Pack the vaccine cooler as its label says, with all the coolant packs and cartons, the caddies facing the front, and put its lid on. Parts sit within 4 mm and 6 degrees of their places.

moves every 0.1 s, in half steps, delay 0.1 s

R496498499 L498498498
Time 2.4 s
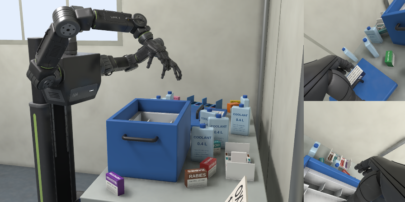C513 R507544597500600500586500450081t513490603i518589604m503590605r489590602l476588586e418498576 L525573704500600500414500550081t513510603i518411604m503410605r489410602l476412586e463560770

hold
Li501500500r500509501l500502501
Lm501500500r500536496l502520506
Li502500500m502500500r502554473l505545497
Lr502545457l506552474
R498500500 Lr502522461l504535460
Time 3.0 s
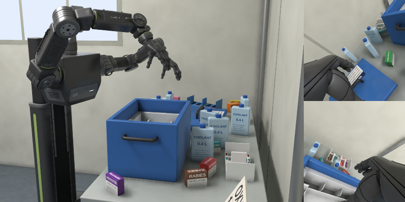C513 R507544597500600500586500450081t513490603i518589604m503590605r489590602l476588586e417498576 L525573703500600500414500550081t513510603i519411604m504410605r489445598l478433591e463560770

Lr501504479
Ll500501487
Ll501500498
Lr500500497l500499498
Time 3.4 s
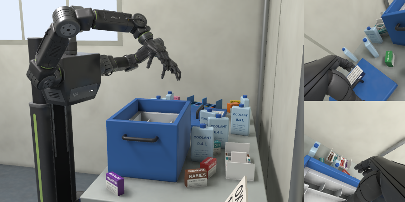C513 R507544597500600500586500450081t513490603i518589604m503590605r489590602l476588586e418498576 L525573703500600500414500550081t513511603i520411604m505410605r492467558l482468553e463560770

Ri501500500r500491501l500498501 Lr500500498l501500498
Rm501500500r500464495l502480506 Lr500500498
Ri502500500m502500500r502446473l505455497 Lr500500499l500500499
Rr502455456l506448474
Rl504465460
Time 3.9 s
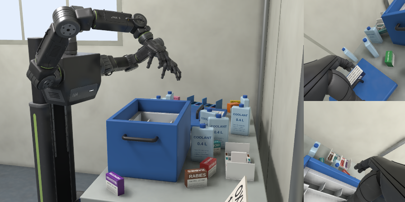C513 R507544597500600500586500450081t513490603i519589604m505590605r490544589l479556590e418498576 L525573703500600500414500550081t513511603i520411604m505410605r492467556l482468551e463560770

Rr501496480
Rl500499487
Rr500500498l501500498
Rr500501496l500501497
Rr500501497l500501497 L498500502
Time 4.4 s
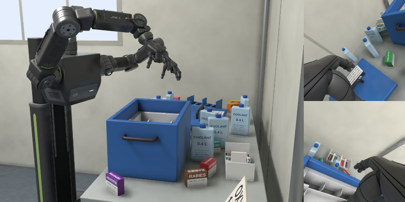C513 R507544597500600500586500450081t513489603i520589604m505590605r492533559l482532553e418498576 L525573703500600500414500550081t513511603i520411604m505410605r492467556l482468550e463560770

L503504504498498500500
Rr500500499 L507508505494494503500e502512498
L513512506493492505500e504514497
L518516507491490508500e507518495
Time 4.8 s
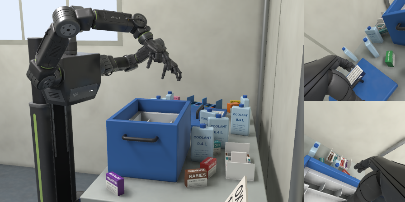C513 R507544597500600500586500450081t513489603i520589604m505590605r492534556l482533550e418498576 L526574704499600498413500549081t513511603i520411604m505410605r492467556l482467550e463561770

L524520508489488508500e504520497
L526526507487488508500e507528493
L530532507486486511500e510530490
L533538502484486513500e514534487
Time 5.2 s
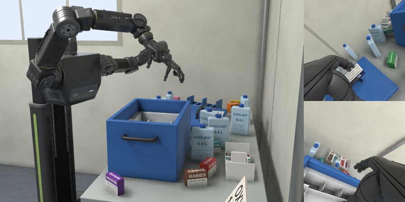C513 R507544597500600500586500450081t513489603i520589604m505590605r492534556l482533550e418498576 L530578705494599491410498543081t513511603i520411604m505410605r492467556l482467550e465566769

L536544497484486513500e517532485
L537550491485486515500e519536482
L538554485485486515500e526532477
L541556478485486515500e528534474
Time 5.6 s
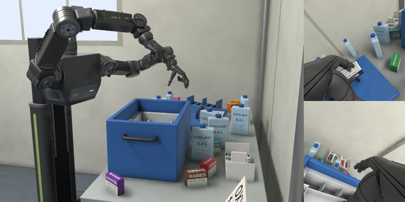C513 R507544597500600500586500450081t513489603i520589604m505590605r492534556l482533550e418498576 L537586705486597480407494535081t513511603i520411604m505410605r492467556l482467550e468571766

L541558470486488515500e535532469
L542560462489490516500e540530464
L542558453493492516500e545524459
L541556448496494513500e548518454
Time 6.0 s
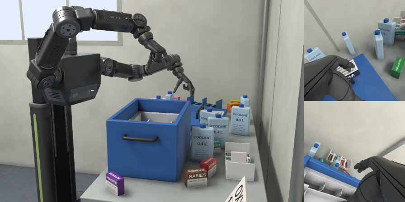C513 R507544597500600500586500450081t513489603i520589604m505590605r492534556l482533550e418498576 L543595700479594472405487530081t513511603i520411604m505410605r492467556l482467550e473575762

L540550444500494510500e550508454
L540546444503496507500e552502452
L541538448507496505500e552492452
L542532451509496502500e550486452
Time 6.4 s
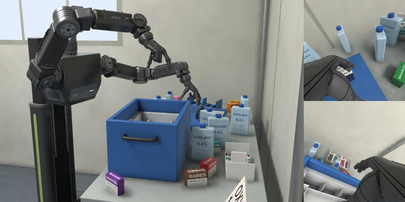C513 R507544597500600500586500450081t513489603i520589604m505590605r492534556l482533550e418498576 L551605691472591471406480527081t513511603i520411604m505410605r492467556l482467550e482577754

L543522459512494500500e548474454
L545514469516494497500e545468457
L547506479517494495500e543464457
L547498489519494492500e538458462
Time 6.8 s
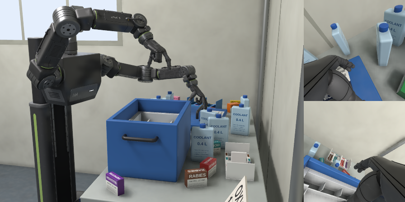C513 R507544597500600500586500450081t513489603i520589604m505590605r492534556l482533550e417497576 L560610683472593477405477522081t513511603i520411604m505410605r492467556l482467550e492572744

L547490499521492490500e534454465
L547482510520490488500e529452470
L546478518520490488500e523454473
L543474524520490488500e520456476
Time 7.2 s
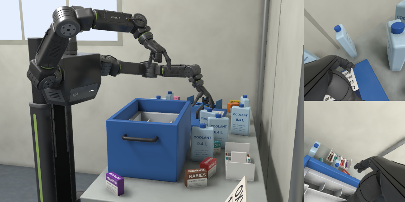C513 R507544597500600500586500450081t513489603i520589604m505590605r492534556l482533550e417498576 L568609683476596486404479516081t513511603i520411604m505410605r492467556l482467550e496566740

L540472527518490488500e515458481
L533470526516490489500e510462486
L527472525512492490500e508472488
L521476523511494492500e505476493
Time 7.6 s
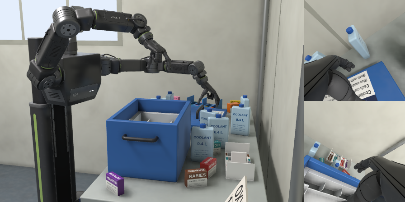C513 R507544597500600500586500450081t513489603i520589604m505590605r492534556l482533550e417498576 L576604689484599496402484507081t513511603i520411604m505410605r492467556l482467550e499557737

L514482518507496493500e503484495
L508488513505496495500e503490495
L503492506
hold
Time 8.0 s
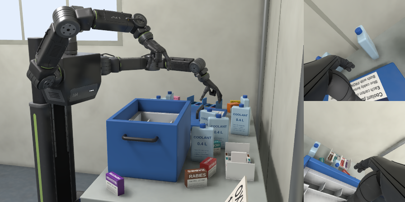C513 R507544597500600500586500450081t513489603i520589604m505590605r492534556l482533550e417497576 L579602692487599500401487504081t513511603i520411604m505410605r492467556l482467550e499555737

hold
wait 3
L494496499
hold
hold
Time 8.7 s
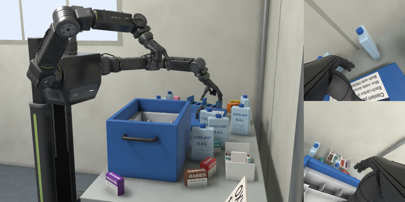C513 R507544597500600500586500450081t513489603i520589604m505590605r492534556l482533550e417497576 L579601692488599500401488504081t513511603i520411604m505410605r492467556l482467550e499555737

hold
hold
R492484510500496498500t500505501i500492501m500494500 L500514498t500495501i500508501m500506500
R484470521500490498500t500511501i500486501m500489500 L500534498t500489501i500514501m500511500
R476468535499478496500t500511501i500486501m500488500 L500554500t500489501i500514501m500512500
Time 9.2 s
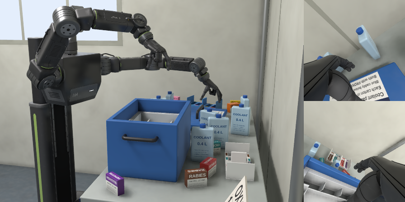C513 R507543598500600500587500450081t513490603i520587605m505589605r492534556l482533550e417497576 L579602692488599500401488504081t513510603i520413605m505411605r492467556l482467550e499555737

R472476544497466494500t500512500i500496500m500488500 L498564500t500488500i500504500m500512500
R470488548497458493500t500505500i500496500m500495500 L498558498500502500500t500495500i500504500m500505500
R469494551499456492500t500505500m500496500 L498548498t500495500m500504500
R467498551499454492500t500507500i500495500m500497500r500500499e479504477 L498528498t500493500i500505500m500503500r500499499l500500499
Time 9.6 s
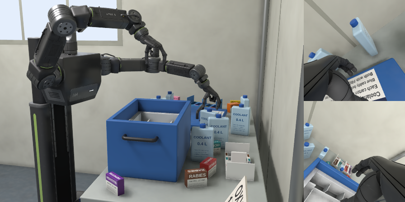C513 R502539606504600498595496469058t513504604i520574606m505574605r492534556l482533550e413496573 L579613692487599500401487504058t513496604i520425606m505426605r492467556l482467550e499559736

R467500551499454492500t500502500i500499500m500498500r499500500e483506477 L498512500t500498500i500501500m500502500l500499500
R467502551500454492500t500506500i500498500m500497500r500500499e487510476 L496502501t500494500i500502500m500503500l500500499
R469502551500454492500t500498500i500501500m500501500r500500501e491514473 Lt500502500i500499500m500499500l501500500
R469504551503454493500m500501500e495518474 Lm500499500
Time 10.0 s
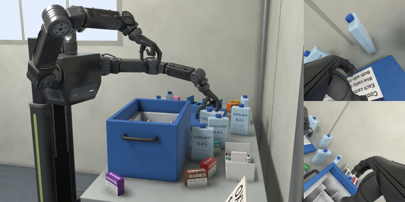C513 R498539614508600499599492493051t513508605i520572606m505572605r491534555l482533550e410497570 L579616692487599500401487505051t513492605i520428606m505428605r492466555l482467550e499560735

R469504551503454493500m500501500 Lm500499500
R469504551503454493500
R469504551502454491500
R468506549502456491500
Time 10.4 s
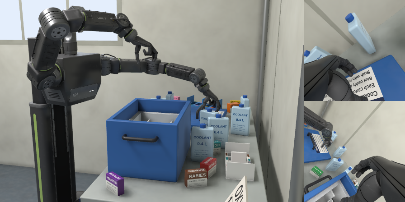C513 R492540624513599503596487524053t513506605i520572606m505573605r492534556l482533550e409501564 L579616692487599500401487505054t513494605i520428606m505427605r492466555l483467550e499560736

R468508549503456493500
R468510549505456493500
R468510549505454493500
R468510549507454493500e523534479
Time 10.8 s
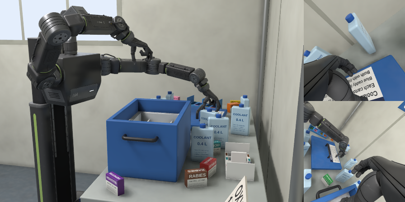C513 R487542633516598509586482548054t513506605i520572606m505573605r492534556l482533550e412506560 L579616692487599500401487505054t513494605i520428606m505427605r492466555l483467550e499560736

R468510549507454495500e528536485
R470512548507454495500
R470516548505454495500
R472518548507454495500
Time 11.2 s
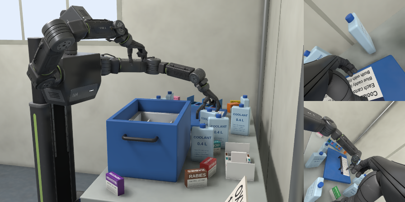C513 R482544642516597516568477569054t513506605i520572606m505573605r492534556l482533550e416512557 L579616692487599500401487505054t513494605i520428606m505427605r492466555l483467550e499560736

R472520546507454495500
R472520546507454497500
R472520546507454497500
R472522546508456499500
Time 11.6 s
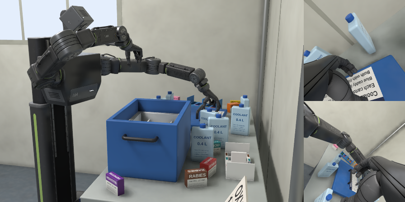C513 R478547649514596523549473583054t513506605i520572606m505573605r492534556l482533550e422520557 L579616692487599501401487505054t513494605i520428606m505427605r492466555l483467550e499560736

R472524546510456498500e549562511
R474528544510454498500e550564517
R476530543510454498500e551568523
R475532541508454499500
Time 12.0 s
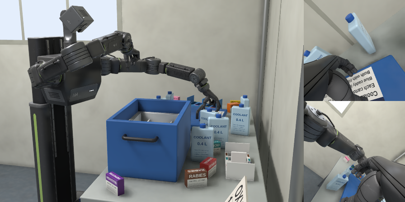C513 R473552659507595532521468592054t513506605i520572606m505573605r492534556l482533550e433533560 L579616692487599501401487505054t513494605i520428606m505427605r492466555l483467550e499560736

R475532541508454499500
R475532541508456499500
R476536543508458500500
R471554552506468501500
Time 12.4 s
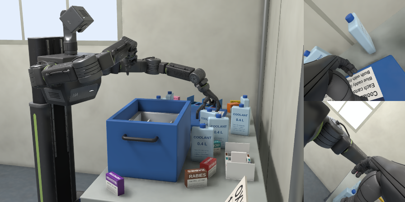C513 R469557666498593537495463593054t513506605i520572606m505573605r492534556l482533550e441545566 L579616692487599500401487505054t513494605i520428606m505427605r492466555l483467550e499560736

R465574562504478501500e529546537
R462594566
R463606564
R466616555
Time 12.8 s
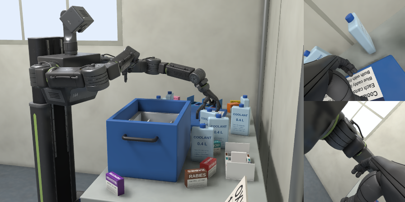C513 R463571677492592538484461591054t513506605i520572606m505573605r492534556l482533550e446553572 L579616692487599500401487505054t513494605i520428606m505427605r492466555l483467550e499560736

R470620548
R475624539e508558523
R478626533e507556525
R484628521e499566518
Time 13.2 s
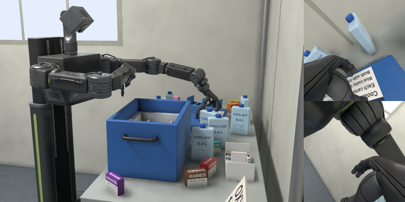C513 R459592685492592539484461591054t513506605i520572606m505573605r492534556l482533550e448563577 L579616692487599500401487505054t513494605i520428606m505427605r492466555l483467550e499560736

R488626512e495572517
R493606507e492566514
R493582505e492550512
R494548503
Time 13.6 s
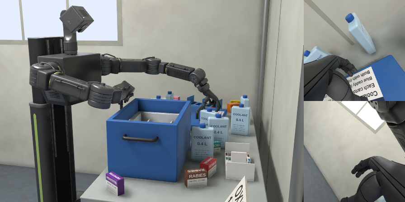C513 R457611688492592539484460590054t513506605i520572606m505573605r492534556l482533550e447572579 L579616692487599500401487505054t513494605i520428606m505427605r492466555l483467550e499560736

hold
hold
hold
hold
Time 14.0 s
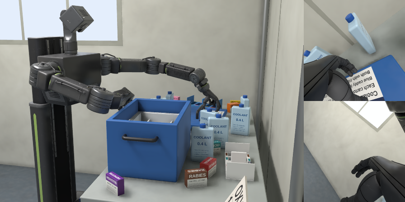C513 R457617688492592538484461591054t513506605i520572606m505573605r492534556l482533550e446576580 L579616692487599500401487505054t513494605i520428606m505427605r492466555l483467550e499560736

hold
hold
R496496499
hold
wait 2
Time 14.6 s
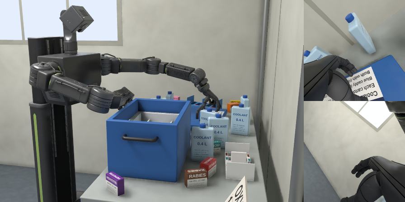C513 R457617688492592538484461591054t513506605i520572606m505573605r492534556l482533550e447575580 L579616692487599500401487505054t513494605i520428606m505427605r492466555l483467550e499560735

hold
R498490498e500494500 L498490498e501490496
R498476498e500480500 L498474498e501474496
R498458498e500462500 L498456498e501460496
R496444501e500450500 L496440501e502448498
R496434501e500442500 L496432501e502444498
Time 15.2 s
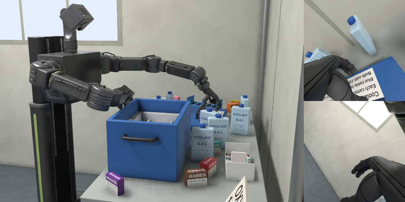C513 R457612688492592538484461591054t513506605i520572606m505573605r492534556l482533550e447569580 L579611692487599500401487505054t513494605i520428606m505427605r492466555l483467550e499554736

R496436501e500442500 L498434500e502442498
R498440498e500444500 L498440498e501444496
R498444498e500448500 L498444498e501446496
R498448498e500452500 L498446498e501450496
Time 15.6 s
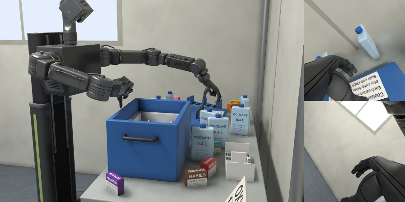C513 R457603688492592538484461591054t513506605i520572606m505573605r492534556l482533550e447561580 L579601692487599500401487505054t513494605i520428606m505427605r492466555l483467550e499546736

R498452500e500456500 L496450499e501454496
R498454500e500456502 L496452501e502456498
R498460500e498460502 L496458501e501456496
R496472499e496470503 L498470500e503464495
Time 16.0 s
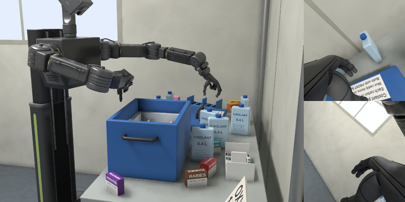C513 R457594688492592538484461591054t513506605i520572606m505573605r492534556l482533550e447553580 L579593692487599500401487505054t513494605i520428606m505427605r492466555l483467550e499537736

R496486499
hold
hold
hold
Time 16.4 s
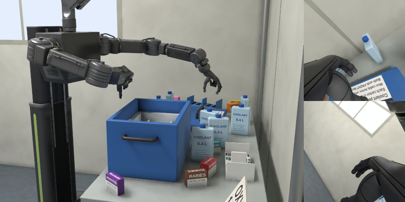C513 R457591688492592538484461591054t513506605i520572606m505573605r492534556l482533550e446549580 L579590692487599501401487505054t513494605i520428606m505427605r492466555l483467550e499533735

L496496499
hold
B502503500
B506511500
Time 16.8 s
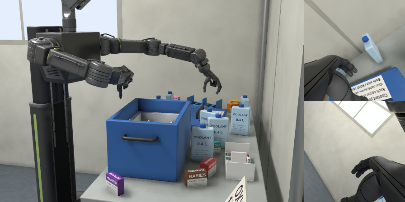C513 R457590688493592538484461591054t513506605i520572606m505573605r492534556l482533550e447549580 L579589692487599501401487505054t513494605i520428606m505427605r492466555l483467550e500533736

B512523499
B518534499
B522543499
B526550499
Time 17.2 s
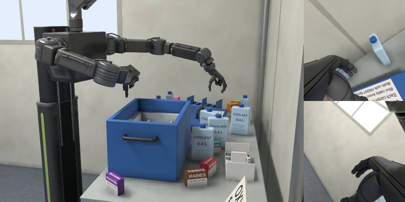C513 R470590696493592539484461591054t513506605i520572606m505573605r492534556l482533550e459549588 L592589699487599501401487505054t513494605i520428606m505427605r492466555l483467550e513533743

B528554499
B529555499
B528553499
B526550499
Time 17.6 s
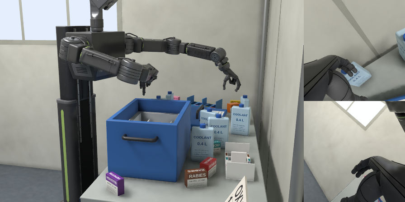C513 R492591710492592538485461591054t513506605i520572606m505573605r492534556l482533550e481549602 L615590713487599500401487505054t513494605i520428606m505427605r492466555l483467550e535533757

B523544499
B519536499
B513526500
B507515500
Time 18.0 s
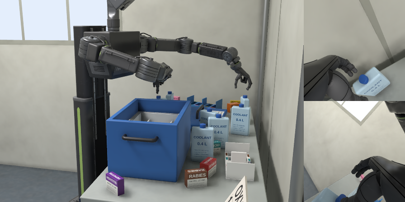C513 R507591719492592538485461591054t513506605i520572606m505573605r492534556l482533550e494549609 L630590722487599500401487505054t513494605i520428606m505427605r492466555l483467550e548533765

hold
hold
hold
hold
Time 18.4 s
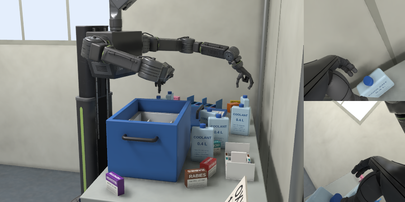C513 R508590719493592539485461591054t513506605i520572606m505573605r492534556l482533550e497549612 L630589722488599501401488505054t513494605i520428606m505427605r492466555l483467550e551533767

hold
hold
hold
R496498499
